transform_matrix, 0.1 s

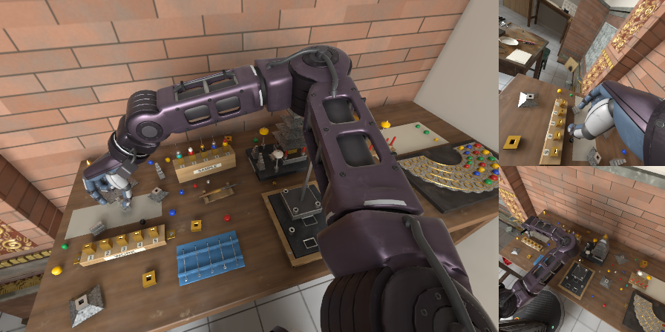R 482 0 981, -10 17 -98, 66 75 6, 20, tips 13 16 104, 14 60 105, 5 37 61, -8 34 55, -18 33 49. Base. Head -37 45. Camera 116 -51 1336, 56 -43 -71, -61 -79 0
matrix: -0.747 0.657 -0.099 0.482 0.639 0.751 0.167 0.000 0.184 0.061 -0.981 0.981; gripper: 0.020; thumb: 0.013 0.016 0.104; index: 0.014 0.060 0.105; middle: 0.005 0.037 0.061; ring: -0.008 0.034 0.055; little: -0.018 0.033 0.049
base: 0.000 0.000 0.000
head: -0.653 0.783

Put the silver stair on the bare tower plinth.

matrix: -0.841 0.540 -0.031 0.497 0.535 0.839 0.102 0.012 0.082 0.069 -0.994 0.963; gripper: 0.029; thumb: 0.013 0.011 0.105; index: 0.013 0.068 0.105; middle: 0.006 0.037 0.063; ring: -0.009 0.034 0.056; little: -0.017 0.033 0.050
